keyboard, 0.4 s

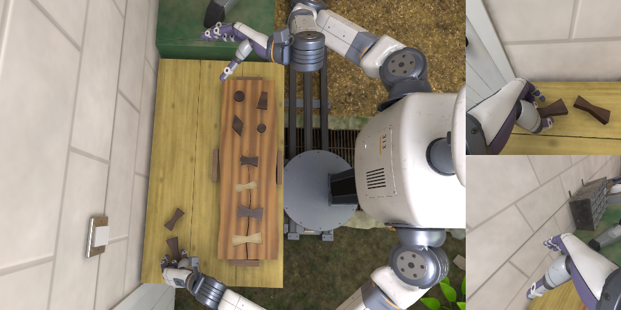R -39 694 367, -83 45 -34, -38 -1 92, 96, tips 15 -12 123, 21 106 124, 4 106 125, -13 107 122, -28 104 102. L -189 1075 -154, -16 85 50, 95 0 31, 24, tips 15 -20 124, 15 -74 126, 6 -43 75, -10 -40 67, -21 -39 59. Base. Camera 1974, 1 98 17, 100 -1 0

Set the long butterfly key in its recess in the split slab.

L> a1 f9 x7 thumb 0 -4 0 index 0 7 0
